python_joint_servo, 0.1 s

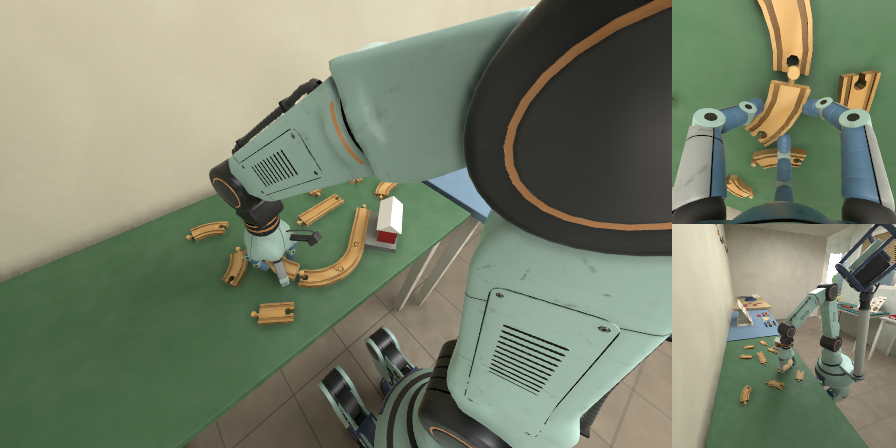R joints -17 -3 116 -5 53 -89, 378 99 39, 1 0 -100, -31 95 0, 48, tips 0 -33 147, 27 16 146, -27 16 146. Torso joints 24. Base. Camera 84 163 504, 52 -40 -76, -61 -79 0
arm.servo_j([-0.289, -0.057, 2.033, -0.092, 0.927, -1.554])
arm.gripper.move(0.048)
arm.move_thumb(0.000, -0.033, 0.147)
arm.move_index(0.027, 0.016, 0.146)
arm.move_middle(-0.027, 0.016, 0.146)
torso.move(0.024)
base.move(0.000, 0.000, 0.000)

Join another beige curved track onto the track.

arm.servo_j([-0.283, -0.057, 2.048, -0.091, 0.911, -1.559])
arm.gripper.move(0.033)
arm.move_thumb(0.000, -0.028, 0.145)
arm.move_index(0.025, 0.012, 0.145)
arm.move_middle(-0.028, 0.013, 0.146)
